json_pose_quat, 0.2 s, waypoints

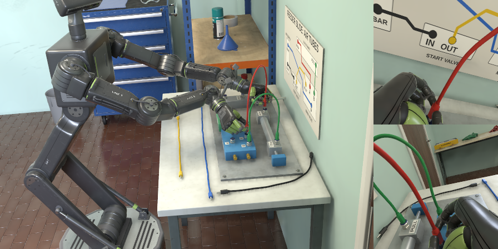R 692 -113 909, 80 -10 -59, -6 -100 7, 1, tips 19 35 106, 19 57 107, 7 45 63, -10 43 56, -22 42 51. L 757 103 911, 41 -71 -57, -89 -46 -5, 1, tips 18 -35 106, 19 -57 108, 7 -45 62, -10 -43 56, -22 -42 51. Base. Camera 766 -1785 1802, -17 87 -46, 99 15 -8
{"right": {"position": [0.692, -0.113, 0.909], "rotation": [0.048, 0.891, -0.012, 0.451], "gripper": 0.001, "thumb": [0.019, 0.035, 0.106], "index": [0.019, 0.057, 0.107], "middle": [0.007, 0.045, 0.063], "ring": [-0.010, 0.043, 0.056], "little": [-0.022, 0.042, 0.051]}, "left": {"position": [0.757, 0.103, 0.911], "rotation": [0.219, 0.751, -0.470, 0.408], "gripper": 0.001, "thumb": [0.018, -0.035, 0.106], "index": [0.019, -0.057, 0.108], "middle": [0.007, -0.045, 0.062], "ring": [-0.010, -0.043, 0.056], "little": [-0.022, -0.042, 0.051]}, "base": [0.000, 0.000, 0.000]}

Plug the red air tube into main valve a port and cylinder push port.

{"right": {"position": [0.692, -0.113, 0.906], "rotation": [0.048, 0.894, -0.013, 0.446], "gripper": 0.000, "thumb": [0.020, 0.050, 0.097], "index": [0.022, 0.040, 0.095], "middle": [0.007, 0.045, 0.062], "ring": [-0.010, 0.041, 0.057], "little": [-0.021, 0.042, 0.051]}, "left": {"position": [0.757, 0.103, 0.903], "rotation": [0.220, 0.755, -0.469, 0.403], "gripper": 0.000, "thumb": [0.019, -0.051, 0.098], "index": [0.022, -0.039, 0.094]}}
